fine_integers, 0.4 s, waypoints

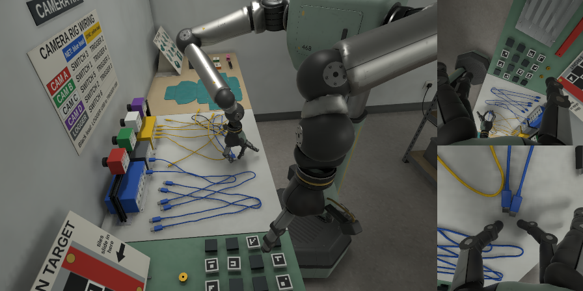R 332 -209 30, 0 0 -100, -98 20 0, 23, tips 0 -21 145, 23 102 129, 0 20 146, -23 103 129. L 646 281 334, 1 0 -100, 94 -33 1, 126, tips 0 76 145, 23 -102 129, 0 -74 147, -23 -102 129. Base. Camera 948 408 791, -51 -60 -62, -73 68 -5
33173,-20917,3012,-19858,24335,0,2347,0,-2139,14514,2303,10231,12916,0,1978,14649,-2303,10275,12909,64551,28112,33351,25543,18178,55,12610,0,7554,14499,2303,-10216,12919,0,-7408,14653,-2303,-10216,12919,0,0,0

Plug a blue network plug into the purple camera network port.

32367,-22279,1806,-19809,24347,11,2337,0,-2095,14521,2303,10236,12909,0,1898,14641,-2303,10274,12925,64462,28023,33450,25538,18173,80,12610,0,7574,14486,2303,-10189,12985,0,-7408,14653,-2303,-10189,12985,-1,-1,2
